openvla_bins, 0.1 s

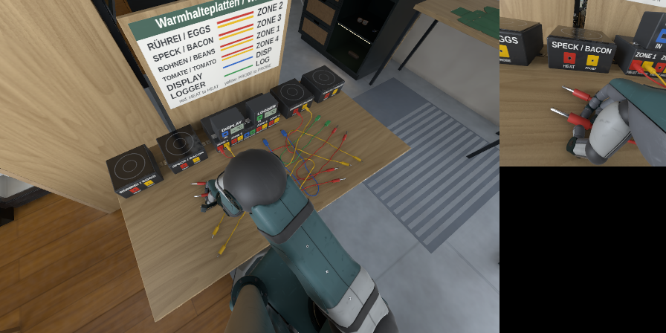R -189 125 820, -53 47 71, -15 -87 46, 5, tips 18 30 106, 19 57 107, 6 43 74. Base. Head 42 62. Camera 1579, 0 -47 -88

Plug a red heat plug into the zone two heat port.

128 128 128 128 128 128 0 129 133 125 130 124 125 128 128 127 128 128 128 128 128
